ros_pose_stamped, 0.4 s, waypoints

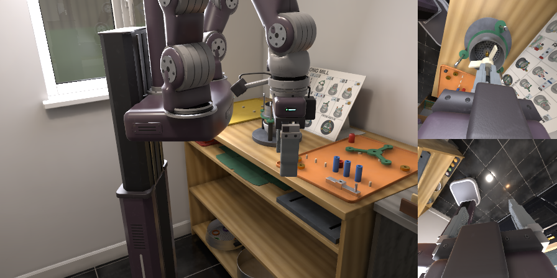R 274 -389 300, 0 0 -100, 0 -100 0, 94. L 315 477 234, -1 0 -100, 60 80 0, 11. Base. Camera 213 -991 572, -13 92 -36, 99 12 -5
right_pose: {position: {x: 0.2739, y: -0.3895, z: 0.2996}, orientation: {x: -1.000, y: 0.000, z: 0.001, w: 0.000}}
right_gripper: {position: 0.0940}
left_pose: {position: {x: 0.3155, y: 0.4772, z: 0.2338}, orientation: {x: -0.318, y: -0.948, z: 0.000, w: 0.003}}
left_gripper: {position: 0.0113}
base: {forward: 0.0000, left: 0.0000, turn_left: 0.000}

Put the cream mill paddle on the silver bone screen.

right_pose: {position: {x: 0.2740, y: -0.3895, z: 0.2995}, orientation: {x: -1.000, y: 0.000, z: 0.000, w: 0.000}}
left_pose: {position: {x: 0.3159, y: 0.4761, z: 0.2088}, orientation: {x: -0.313, y: -0.950, z: -0.004, w: 0.004}}
left_gripper: {position: 0.0000}
base: {forward: -0.0001, left: 0.0002, turn_left: 0.000}
